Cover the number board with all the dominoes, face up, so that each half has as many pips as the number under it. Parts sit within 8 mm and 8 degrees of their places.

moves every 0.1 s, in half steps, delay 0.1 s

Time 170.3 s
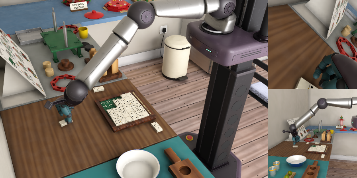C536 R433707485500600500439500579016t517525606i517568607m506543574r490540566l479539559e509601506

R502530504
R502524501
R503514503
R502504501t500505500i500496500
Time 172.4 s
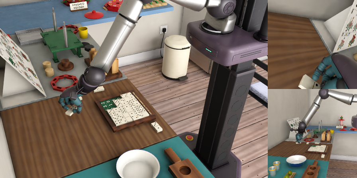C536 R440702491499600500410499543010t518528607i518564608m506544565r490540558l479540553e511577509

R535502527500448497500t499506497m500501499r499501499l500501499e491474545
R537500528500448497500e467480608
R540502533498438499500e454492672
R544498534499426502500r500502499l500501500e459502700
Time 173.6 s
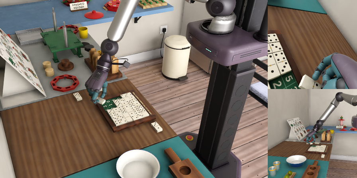C536 R467702510501600501451501413011t517529607i518564608m506545563r490543556l478542551e512585584

R566502555497380500500
R558512549497398500500
R546518535498422499500
R527516520498454499500
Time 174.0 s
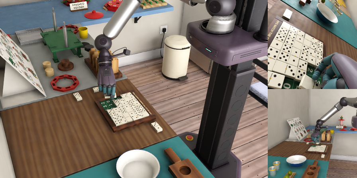C536 R480703521499600500527500404011t517529607i518564608m506545563r490543556l478542551e518596595

hold
hold
R501498498500498500500
hold
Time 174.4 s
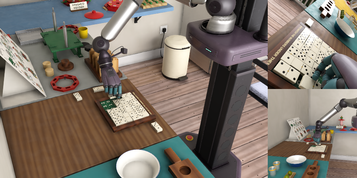C536 R483705524500600499546499411011t517529607i518564608m506545563r490543556l478542551e517599594

R501502498
R507510498502500501500
R510518498
R515514497
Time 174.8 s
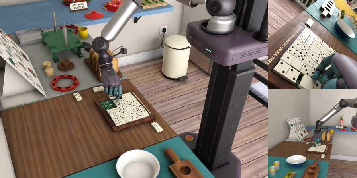C536 R483706523500600500547500411011t517529607i518564608m506545563r490543556l478542551e517599594

R515508497
R513506497
R507506498
R503506500
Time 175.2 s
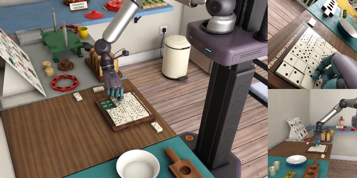C536 R485708523500600500547500412011t517529607i518564608m506545563r490543556l478542551e517600594

Rt500504499i501495498
Rt500501500i500499500
Rt500498500i500502501
Rt500497499i500504500
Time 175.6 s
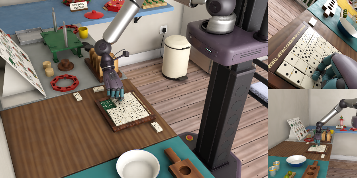C536 R485709523500600500546500411011t517528607i518564608m506545563r490543556l478542551e516600594

hold
Rt500499500
Ri499502501
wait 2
R501486498t499498500i499503501
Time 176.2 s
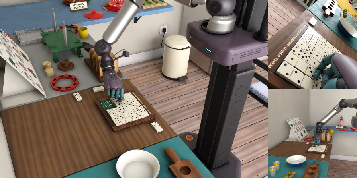C536 R485709523500600500547500411015t517526607i517567607m506545563r490543556l478542551e517600594

R498474499500504500500i499504501
R477468502500522500500m500500501r500499501l500500501
R451474506500548500500i500501500m500499505r500497503l501498503
R419486510500578500500t500501500i500499500m500500506r500498506l501497504
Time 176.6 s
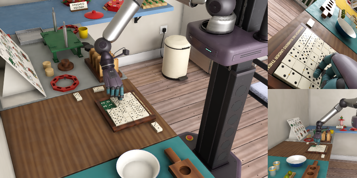C536 R485706523500600500546500411018t517524607i517570608m506545563r490543556l478542551e517598594

R393494513500602500500m500500506r500500505l500499503
R376498514500618500500i500499499m500500506r500500503l500499502
R371498515500624500500m500499505r500500502l500500502
R371498515502624501500r500500502
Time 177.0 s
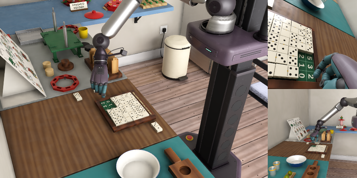C536 R468704525501600500492500400017t517525607i517569608m506544571r490541562l478540555e518595595

R374500515500622503500r500500502l500500502
R389510512500606503500r500500502
R411520510500586503500r500500502l500500502
R445518507502552504500
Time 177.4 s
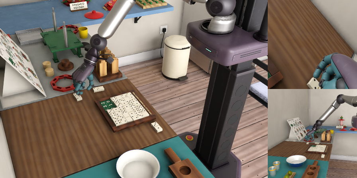C536 R446705527501600500429501430016t517525607i517569607m506543574r490541564l478539557e511587583

R473510504502526504500r500499501
Rl501500501
R502500501
hold
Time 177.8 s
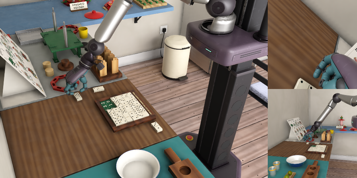C536 R439707528500600500414500448016t517525607i517569607m506543574r490540566l478539559e507586574

R503502500
R503512500
R503524503
R503530503
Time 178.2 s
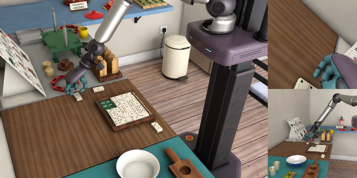C536 R439708528500600500414500448016t517525607i517569607m506543574r490540566l479539559e507586573

R502526501
R501514498500500500500
Rt501505499i501495500
hold
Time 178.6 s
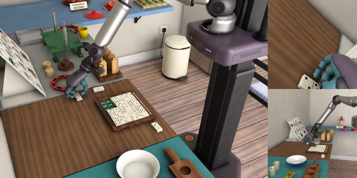C536 R439713528500600500415500448016t517525607i517569607m506543574r490540566l479539559e507591574

R503498500t501504500
Rt500501500i500495500
Rt500499499i500498499
Rt500502498i500496498m500500498r500501498l500500498
